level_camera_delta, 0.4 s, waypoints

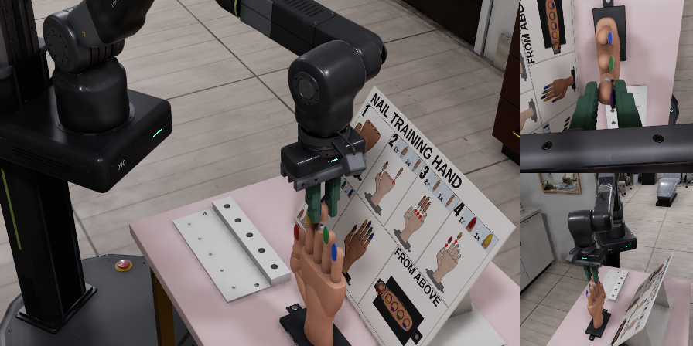R 93 750 919, 4 100 3, -88 5 -46, 17. Camera 1018, 0 60 80, 100 0 0

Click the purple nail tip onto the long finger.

R500505501500500500483
